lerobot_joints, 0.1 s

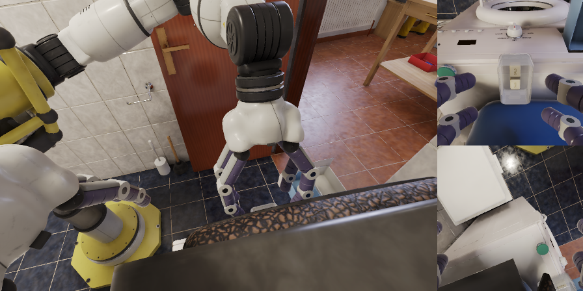R joints 112 12 -88 81 -70 100 141, 675 0 226, 0 0 -100, -34 94 0, 202, tips 29 -117 235, 29 116 235, -29 116 235, -29 -116 235. L joints 114 43 -107 87 -70 67 83, 849 287 128, 25 -29 -92, 75 66 -1, 105, tips 29 65 235, 29 -65 235, -29 -65 235, -29 65 235. Torso joints 500. Camera 905 68 566, -40 52 -75, 84 53 -8
{"right_j1.pos": 111.7, "right_j2.pos": 12.1, "right_j3.pos": -87.6, "right_j4.pos": 81.0, "right_j5.pos": -70.1, "right_j6.pos": 99.6, "right_j7.pos": 141.4, "right_grip.pos": 100, "right_thumb_x.pos": 29.5, "right_thumb_y.pos": -116.6, "right_thumb_z.pos": 234.7, "right_index_x.pos": 29.5, "right_index_y.pos": 116.3, "right_index_z.pos": 234.7, "right_middle_x.pos": -29.5, "right_middle_y.pos": 116.3, "right_middle_z.pos": 234.7, "right_ring_x.pos": -29.5, "right_ring_y.pos": -116.4, "right_ring_z.pos": 234.7, "left_j1.pos": 113.6, "left_j2.pos": 42.6, "left_j3.pos": -107.5, "left_j4.pos": 87.3, "left_j5.pos": -69.9, "left_j6.pos": 67.2, "left_j7.pos": 83.2, "left_grip.pos": 52, "left_thumb_x.pos": 29.5, "left_thumb_y.pos": 65.3, "left_thumb_z.pos": 234.7, "left_index_x.pos": 29.5, "left_index_y.pos": -65.1, "left_index_z.pos": 234.7, "left_middle_x.pos": -29.5, "left_middle_y.pos": -65.1, "left_middle_z.pos": 234.7, "left_ring_x.pos": -29.5, "left_ring_y.pos": 65.1, "left_ring_z.pos": 234.7, "t1.pos": 499.7}

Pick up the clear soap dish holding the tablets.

{"right_j1.pos": 111.7, "right_j2.pos": 12.0, "right_j3.pos": -87.7, "right_j4.pos": 80.9, "right_j5.pos": -70.1, "right_j6.pos": 99.7, "right_j7.pos": 141.4, "right_grip.pos": 100, "right_thumb_x.pos": 29.5, "right_thumb_y.pos": -116.6, "right_thumb_z.pos": 234.7, "right_index_x.pos": 29.5, "right_index_y.pos": 116.3, "right_index_z.pos": 234.7, "right_middle_x.pos": -29.5, "right_middle_y.pos": 116.3, "right_middle_z.pos": 234.7, "right_ring_x.pos": -29.5, "right_ring_y.pos": -116.3, "right_ring_z.pos": 234.7, "left_j1.pos": 112.9, "left_j2.pos": 44.2, "left_j3.pos": -107.4, "left_j4.pos": 90.1, "left_j5.pos": -72.2, "left_j6.pos": 62.0, "left_j7.pos": 86.5, "left_grip.pos": 52, "left_thumb_x.pos": 29.5, "left_thumb_y.pos": 65.2, "left_thumb_z.pos": 235.0, "left_index_x.pos": 29.5, "left_index_y.pos": -65.4, "left_index_z.pos": 234.7, "left_middle_x.pos": -29.5, "left_middle_y.pos": -65.4, "left_middle_z.pos": 234.7, "left_ring_x.pos": -29.5, "left_ring_y.pos": 65.4, "left_ring_z.pos": 234.7, "t1.pos": 499.8}
